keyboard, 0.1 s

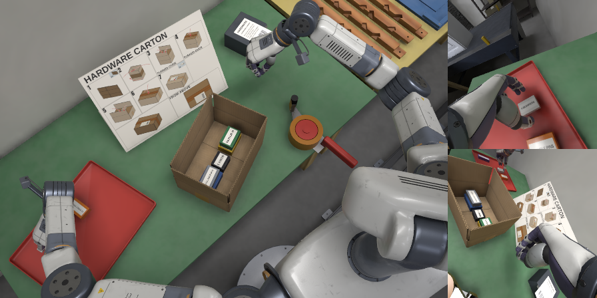R 101 992 649, 4 100 0, -99 4 -11, 0, tips 15 42 123, 22 51 126, 4 50 125, -13 51 122, -28 53 110. L -507 1177 220, -8 99 14, 50 -9 86, 60, tips 15 -8 125, 23 -84 125, 6 -84 125, -10 -40 66, -21 -39 59. Base. Camera 2030, 0 93 38, 100 0 0

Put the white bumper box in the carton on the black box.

L> f8 x7 index 0 1 0 middle 0 1 0
